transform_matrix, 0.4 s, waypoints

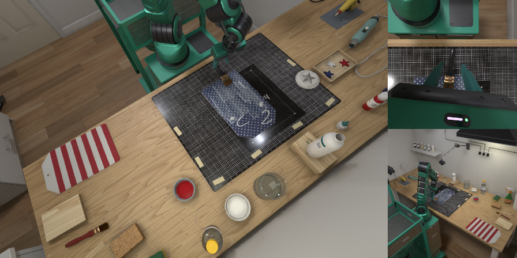R 504 70 69, -34 5 -94, 15 99 0, 55. Camera 982 -319 775, -36 13 -92, 55 83 -9
matrix: -0.927 0.152 -0.342 0.504 0.144 0.988 0.050 0.070 0.346 -0.003 -0.938 0.069; gripper: 0.055

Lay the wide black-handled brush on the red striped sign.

matrix: -0.956 0.136 -0.261 0.500 0.131 0.991 0.036 0.069 0.263 0.000 -0.965 0.050; gripper: 0.050
